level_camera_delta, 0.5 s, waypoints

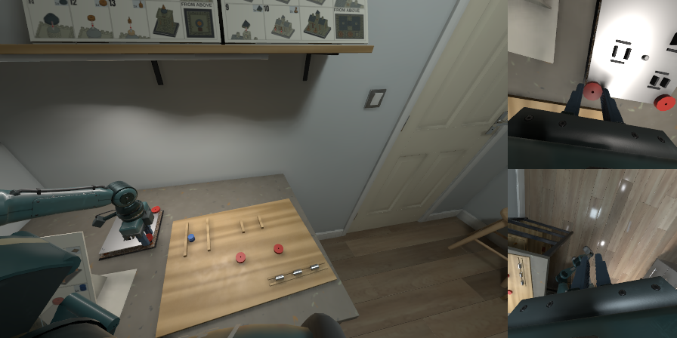R 526 310 0, 1 100 0, 65 -1 -76, 12. L -378 544 350, 0 100 -1, -22 1 98, 32. Base. Camera 591, 0 58 82, 100 0 0

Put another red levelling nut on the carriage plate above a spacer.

R500500500 L500501500499613499490 B500500500
